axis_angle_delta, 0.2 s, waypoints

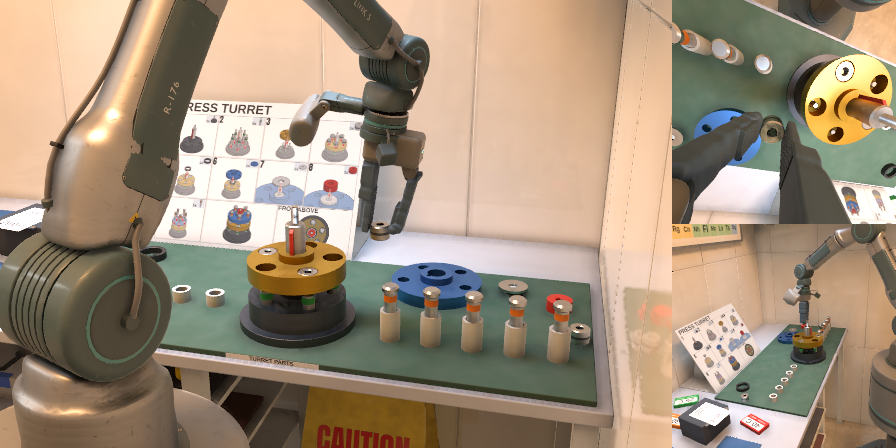R 558 -16 163, -3 13 -99, -28 95 13, 28. Base. Camera -405 -563 556, 80 50 -34, 53 -85 -1

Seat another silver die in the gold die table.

position: -1.5 5.2 -0.2; rotation: 0.97 0.18 0.14 0.5; gripper: 1.9
base: 0.0 0.0 0.0
